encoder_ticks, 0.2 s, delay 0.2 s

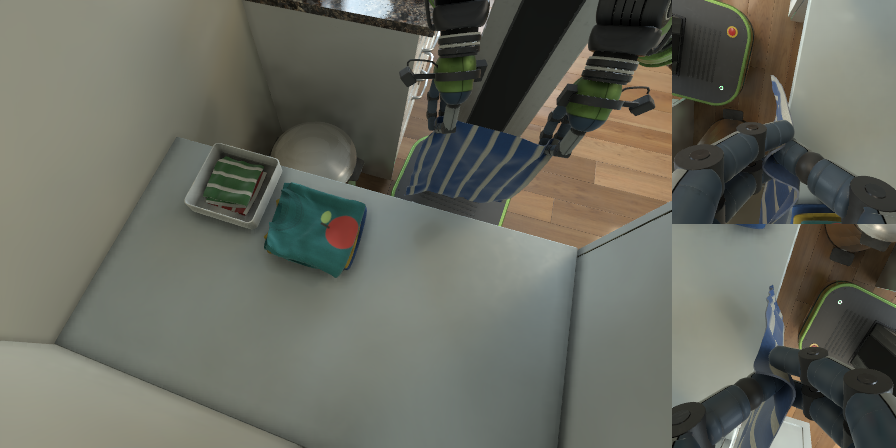R joints -13 -13 141 11 -86 167, 396 -121 276, 5 3 -100, -86 -50 -6, 0, tips 0 -7 143, 12 -1 144, -12 0 145. L joints -38 -11 139 -31 -96 -143, 368 76 278, 5 1 -100, 98 19 5, 0, tips 0 2 144, 12 -2 147, -12 -3 147. Torso joints 767. Base. Camera 847 -91 831, -32 -20 -93, -43 90 -5
1895,1904,3648,2177,1069,3946,0,0,-7,143,12,-1,144,-12,0,145,1614,1928,3631,1691,954,417,0,0,2,144,12,-2,147,-12,-3,147,767,0,0,2048

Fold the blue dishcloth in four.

1894,1904,3648,2176,1069,3946,0,0,18,128,12,-19,133,-12,-18,134,1614,1928,3631,1691,954,416,0,0,-25,125,12,21,133,-12,21,133,767,0,0,2048
